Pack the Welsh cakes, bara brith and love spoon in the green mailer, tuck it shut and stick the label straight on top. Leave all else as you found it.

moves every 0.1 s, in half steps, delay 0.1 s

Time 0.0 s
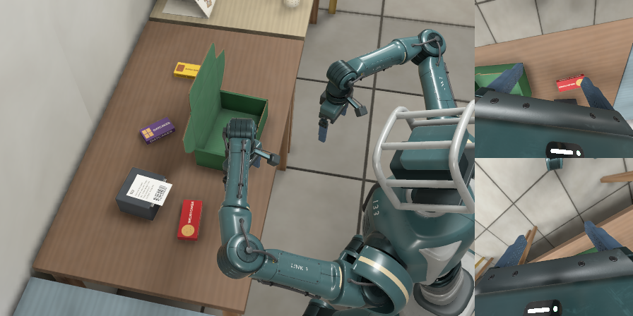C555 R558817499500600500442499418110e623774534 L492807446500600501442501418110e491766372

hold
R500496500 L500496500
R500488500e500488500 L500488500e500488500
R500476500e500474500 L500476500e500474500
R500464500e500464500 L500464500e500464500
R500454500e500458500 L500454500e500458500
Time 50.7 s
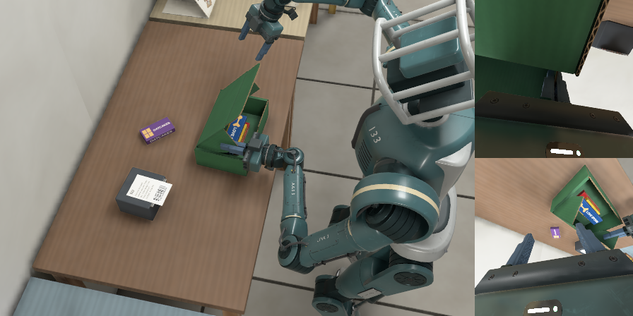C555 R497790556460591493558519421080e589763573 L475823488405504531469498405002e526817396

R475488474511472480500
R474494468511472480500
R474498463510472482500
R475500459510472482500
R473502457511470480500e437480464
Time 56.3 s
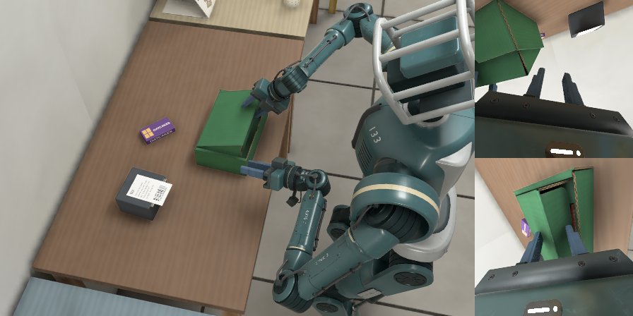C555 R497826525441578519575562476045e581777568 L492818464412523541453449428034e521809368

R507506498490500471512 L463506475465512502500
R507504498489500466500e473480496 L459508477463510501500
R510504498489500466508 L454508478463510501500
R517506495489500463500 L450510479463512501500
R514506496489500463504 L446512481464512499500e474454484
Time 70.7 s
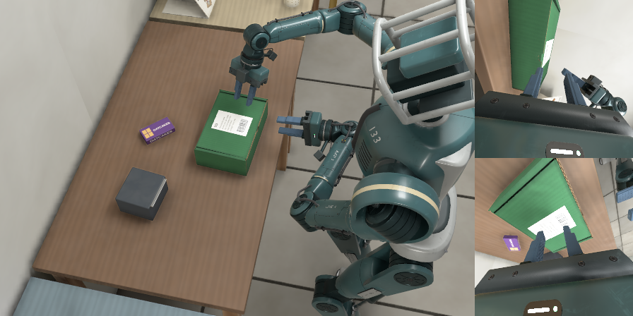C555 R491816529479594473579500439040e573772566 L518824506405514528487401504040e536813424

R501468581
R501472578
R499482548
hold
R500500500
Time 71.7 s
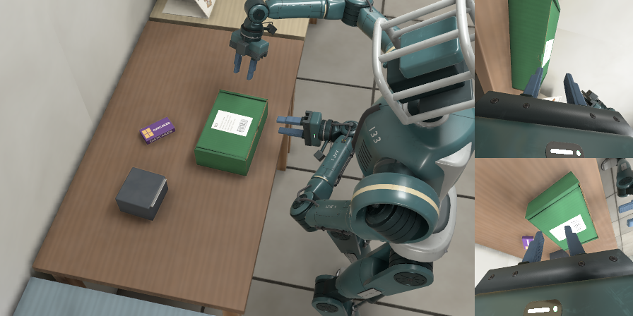C555 R492809546479594473579500439040e577767569 L518824506405514528487401504040e536813424

hold
hold
hold
hold
hold
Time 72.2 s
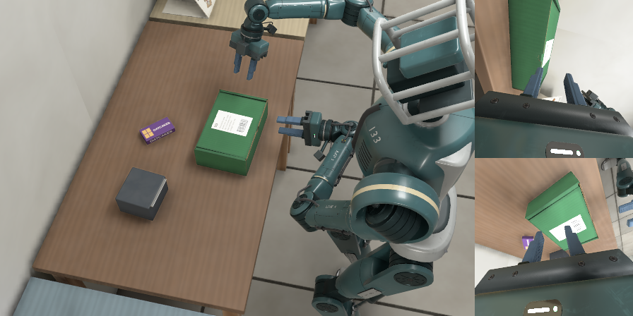C555 R492809546479594473579500439040e577767569 L518824506405514528487401504040e536813424

done
